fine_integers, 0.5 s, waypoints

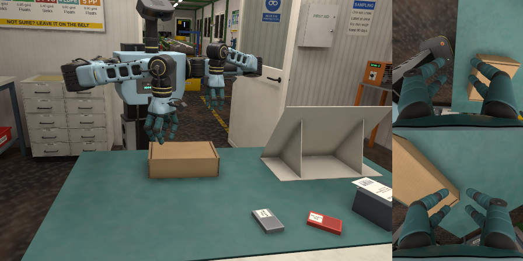R 539 -154 1030, 0 0 -100, 44 -90 0, 30, tips 19 -23 131, 19 23 131, -19 23 131, -19 -23 131. L 360 156 1061, 0 0 -100, 96 -28 0, 44, tips 19 30 131, 19 -30 131, -19 -30 131, -19 30 131. Base. Camera 1296 -473 1347, -81 48 -34, 49 87 4
53888,-15442,103043,-30604,-7071,42,2971,1850,-2295,13096,1857,2296,13132,-1857,2257,13103,-1857,-2251,13118,36008,15630,106066,25100,18882,-39,4425,1857,3022,13120,1857,-3023,13121,-1857,-2961,13142,-1857,2966,13149,0,0,0

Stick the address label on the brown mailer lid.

53921,-15414,103037,-30617,-7075,53,2980,1850,-2309,13107,1857,2284,13136,-1857,2246,13107,-1857,-2241,13122,36043,15667,106052,25091,18875,-56,4433,1857,2970,13127,1857,-3028,13116,-1857,-2909,13144,-1857,2942,13157,11260,5886,1341
